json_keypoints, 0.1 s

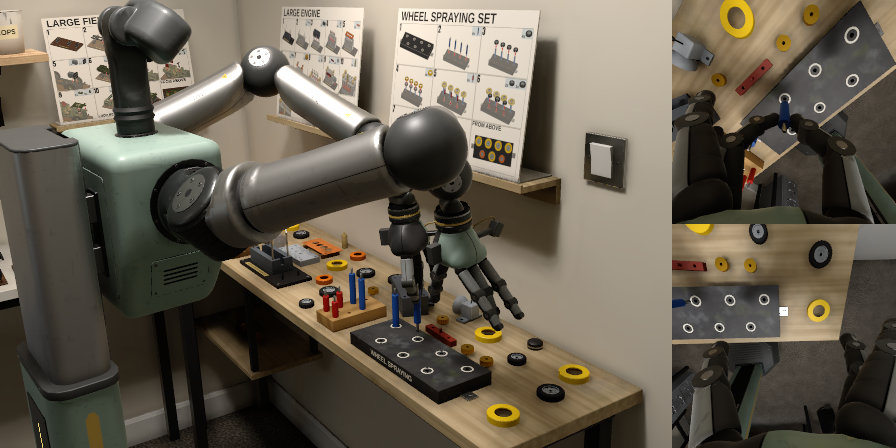R 461 -343 175, 12 -3 -99, 0 -100 3, 126, tips 0 -76 145, 23 103 129, 0 74 147, -23 103 129. L 514 -153 127, 9 -9 -99, -79 -61 -1, 8, tips 0 14 144, 23 -82 144, 0 -12 146, -23 -82 144. Base. Camera -371 -1229 718, 52 80 -31, 83 -56 -5
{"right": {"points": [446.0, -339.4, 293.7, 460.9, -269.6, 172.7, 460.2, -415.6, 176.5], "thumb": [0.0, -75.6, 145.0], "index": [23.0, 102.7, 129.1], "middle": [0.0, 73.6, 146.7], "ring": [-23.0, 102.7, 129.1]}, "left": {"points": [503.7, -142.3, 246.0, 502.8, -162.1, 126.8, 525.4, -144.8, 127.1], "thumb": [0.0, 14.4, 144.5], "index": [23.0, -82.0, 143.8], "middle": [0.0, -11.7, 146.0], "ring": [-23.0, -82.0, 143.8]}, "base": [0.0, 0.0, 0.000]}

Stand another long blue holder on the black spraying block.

{"right": {"points": [445.9, -339.4, 293.7, 460.8, -269.6, 172.7, 460.1, -415.6, 176.6], "thumb": [0.0, -75.3, 145.1], "index": [23.0, 102.0, 129.5], "ring": [-23.0, 102.0, 129.5]}, "left": {"points": [503.8, -143.4, 244.1, 506.2, -160.6, 124.9, 522.1, -148.4, 125.2], "thumb": [0.0, 6.4, 141.1], "index": [23.0, -81.6, 144.0], "middle": [0.0, 1.9, 140.1], "ring": [-23.0, -81.6, 144.0]}, "base": [-0.1, 0.0, 0.000]}
